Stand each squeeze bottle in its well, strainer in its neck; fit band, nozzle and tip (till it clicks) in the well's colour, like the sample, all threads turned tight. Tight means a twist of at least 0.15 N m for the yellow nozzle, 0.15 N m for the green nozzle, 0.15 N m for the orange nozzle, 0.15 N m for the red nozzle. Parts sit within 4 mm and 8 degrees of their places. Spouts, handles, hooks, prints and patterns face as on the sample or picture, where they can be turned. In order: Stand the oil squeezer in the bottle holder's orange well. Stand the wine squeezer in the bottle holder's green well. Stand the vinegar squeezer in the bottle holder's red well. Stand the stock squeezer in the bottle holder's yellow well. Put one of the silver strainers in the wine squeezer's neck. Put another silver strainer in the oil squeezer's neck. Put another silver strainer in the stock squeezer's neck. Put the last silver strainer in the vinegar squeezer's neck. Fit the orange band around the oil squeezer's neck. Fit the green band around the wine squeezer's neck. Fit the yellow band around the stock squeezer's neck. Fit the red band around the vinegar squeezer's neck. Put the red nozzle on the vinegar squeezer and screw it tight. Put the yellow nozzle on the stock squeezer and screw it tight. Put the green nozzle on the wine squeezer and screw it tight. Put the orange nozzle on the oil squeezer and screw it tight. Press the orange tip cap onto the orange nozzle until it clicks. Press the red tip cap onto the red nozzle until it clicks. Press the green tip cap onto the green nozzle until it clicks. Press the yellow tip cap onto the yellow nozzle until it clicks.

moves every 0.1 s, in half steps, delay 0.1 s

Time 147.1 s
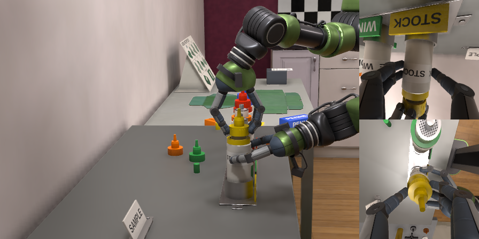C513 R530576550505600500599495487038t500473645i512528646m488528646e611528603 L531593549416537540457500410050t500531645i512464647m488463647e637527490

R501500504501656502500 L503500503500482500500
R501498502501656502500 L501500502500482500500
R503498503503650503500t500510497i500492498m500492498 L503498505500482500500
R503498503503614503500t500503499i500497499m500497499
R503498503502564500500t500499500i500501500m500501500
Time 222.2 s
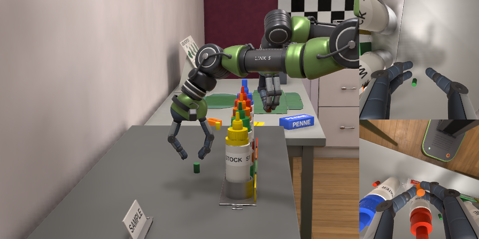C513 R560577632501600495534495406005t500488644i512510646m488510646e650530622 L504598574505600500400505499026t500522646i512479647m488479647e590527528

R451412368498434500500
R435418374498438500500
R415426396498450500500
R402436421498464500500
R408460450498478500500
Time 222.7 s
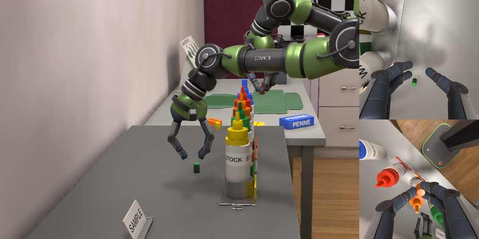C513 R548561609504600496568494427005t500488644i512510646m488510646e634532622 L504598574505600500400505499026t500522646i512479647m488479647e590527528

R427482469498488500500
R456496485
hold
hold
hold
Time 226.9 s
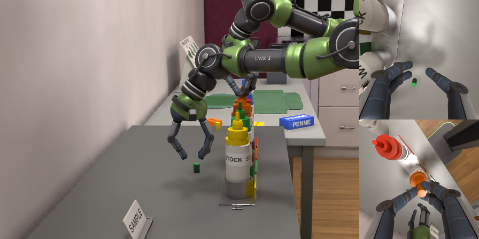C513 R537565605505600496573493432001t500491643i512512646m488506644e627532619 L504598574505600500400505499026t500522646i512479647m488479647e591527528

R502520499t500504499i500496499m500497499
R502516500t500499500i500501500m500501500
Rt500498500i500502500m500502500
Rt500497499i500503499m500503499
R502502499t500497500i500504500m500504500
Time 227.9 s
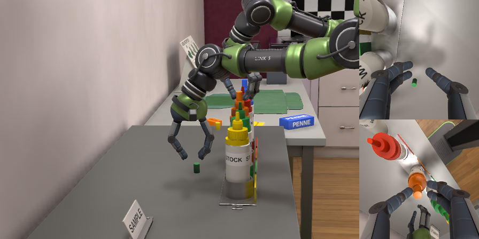C513 R537566604505600496573493432032t500478645i512526646m488526646e627532620 L504598574505600500400505499026t500522646i512479647m488479647e591527528

R500438533497536520500i500497500m500497500
R498442555493568537500t500501500i500496500m500497500
R500462572487600552500t500501500i500499500
R500480581479618559500t500504499i500498500m500498500
R499498578473626559500t500501500i500498500m500497500
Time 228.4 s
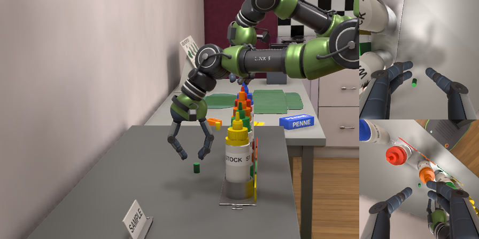C513 R536557614479598492537501407028t500478645i512523646m488524646e633532621 L504598574505600500400505499026t500522646i512479647m488479647e591527528

R495506575465626555500t500503499i500497499
R495514567458622551500t500508498i500494499m500494499
R496516565453618548500t500499500i500499500m500499500
R497518559447614546500t500497501i500501501
R498518557442610543500
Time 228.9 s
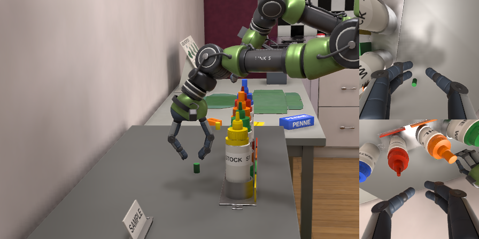C513 R534559628443582499462473412022t500480645i512520646m488520646e642531622 L504598574505600500400505499026t500522646i512479647m488479647e591527528

R498518555436606541500
R499518553432600539500
R501518554429596538500
R499516551427592535500
R502516550424590532500
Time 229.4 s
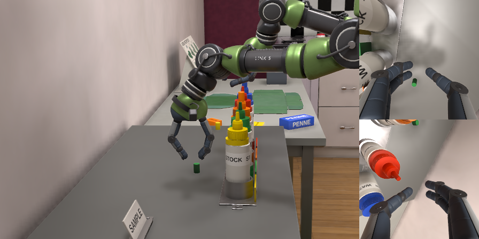C513 R533562639426567510433430473025t500478645i512521647m488521646e646531619 L504598574505600500400505499026t500522646i512479647m488479647e591527528

R502516548422588530500
R502516548421586527500
R502514548419584527500
R504514549417582524500
R506514549416582522500
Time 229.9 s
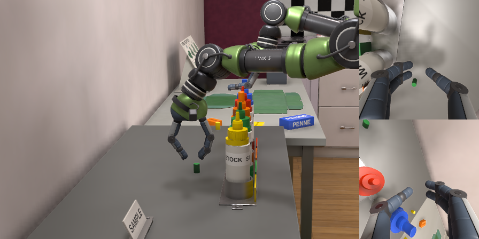C513 R532565648423561520454426549025t500478645i512521647m488521646e647531615 L504598574505600500400505499026t500522646i512479647m488479647e591527528

R508514550415584518500
R509514548416584514500
R511512546417586512500
R513512547417588510500
R519512548418592506500
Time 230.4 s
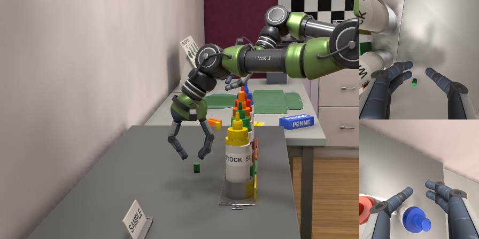C513 R534568658431568526503467594025t500478645i512521647m488521646e645531612 L504598574505600500400505499026t500522646i512479647m488479647e591527528

R521512547419596502500
R526514546420598498500
R528520542423602495500
R528526542426606489500
R527534538429610486500
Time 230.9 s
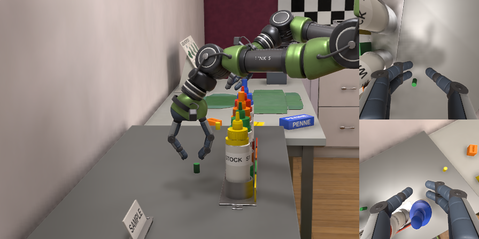C513 R539572668451583525564514576025t500478645i512521647m488521646e643531611 L504598574505600500400505499026t500522646i512479647m488479647e591527528

R522544535433612479500
R519554530437614474500
R514564524441616464500
R509576521447614458500
R506598516457596458500
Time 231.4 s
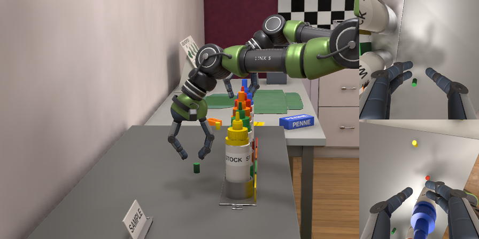C513 R543584674486598511599514502025t500478645i512521647m488521646e638532616 L504598574505600500400505499026t500522646i512479647m488479647e591527528

R503614513470572463500
R502612507482544475500
R503592503
R504558499
R505530497
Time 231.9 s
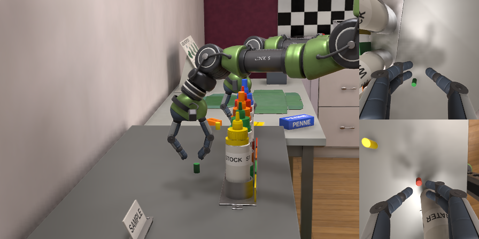C513 R544604676505600498595495470025t500478645i512521647m488521646e629532623 L504598574505600500400505499026t500522646i512479647m488479647e591527528

R503510497
hold
hold
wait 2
R498514500 L503492505500502500500
R498530500t500504500i500496500m500497500 L505488514500504500500
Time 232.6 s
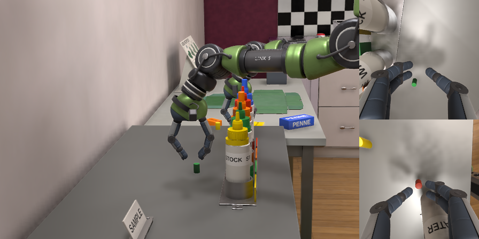C513 R544605676505600498595495469025t500478645i512521647m488521646e628532623 L504598574505600500400505499026t500522646i512479647m488479647e591527528

R498540500t500502500i500498500m500499500 L506492533500508500500
R498536500t500506498i500495498m500496499 L508502551500512500500
R500526500t500505500i500495500m500496500 L509516570500514500500
L510524581500516500500
R502506499i500497501m500497501 L512532582500514500500
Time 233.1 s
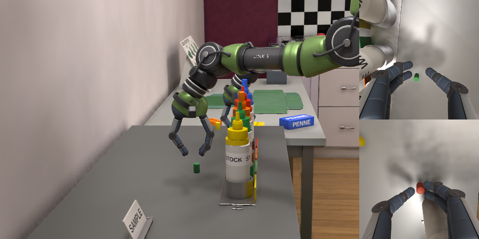C513 R543612676505600498595495469015t500484645i512516646m488517646e627532625 L505598582505600500400505505026t500522646i512479647m488479647e588525533

R502502499t500504500i500495500m500496500 L512534575502514500500
Rt500504500i500495500m500496500 L511532554502510500500
R503496497t500504500i500495500m500495500 L508528535502508500500
R503476497t500499500i500494500m500501500 L504518516
R503450497i500493500m500501500 L502510507
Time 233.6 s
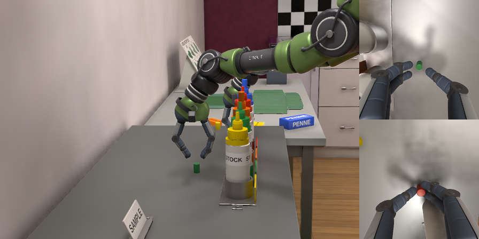C513 R543612676505600498595495469008t500487646i512511647m488514647e627532624 L506604594505600499401505513026t500522646i512479647m488479647e584522539

R500408498t500503499i500497499m500498499
R500372498t500508497i500495497m500493498 L502500499
R500344498500498500500t500512496i500493496m500491497
R503332497t500512496i500492496m500491497
R504328493499492498500t500512495i500491496m500490496
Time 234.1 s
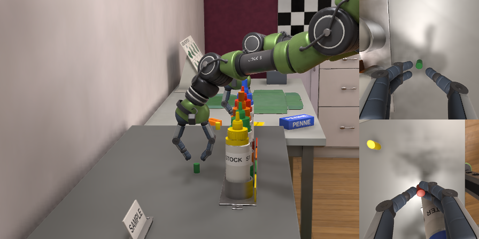C513 R543592676504600499595496470005t500488645i512508647m488513647e629532623 L506605595505600500401505513026t500522646i512479647m488479647e583522540

R502330486499486498500t500512495m500489496
R500346467499478498500m500488496
R501366447500472498500
R500394419500464498500
R499420399500458498500
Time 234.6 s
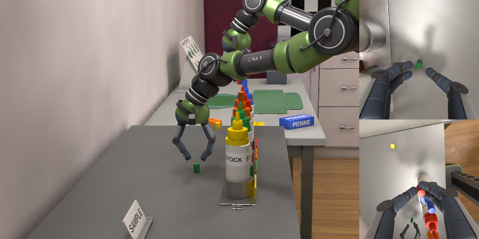C513 R543562671505600499598495481005t500489645i512508647m488513647e627532624 L506605595505600500401505513026t500522646i512479647m488479647e583522540

R499452374499450498500
R498476355499442498500
R497496342499438498500
R497508342499438498500
R499518368498448500500
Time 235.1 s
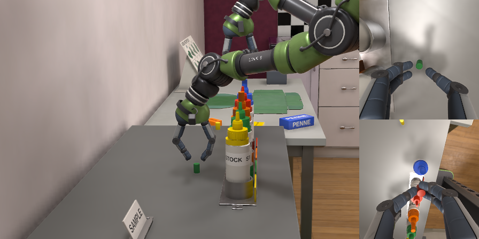C513 R543554646507600502598493517005t500489645i512508647m488513647e632532621 L506605595505600500401505513026t500522646i512479647m488479647e584522540

R500524401498462500500
R501520440498476501500
Rt500510496i500493497m500489496
Rt500508496i500494497m500491496
hold
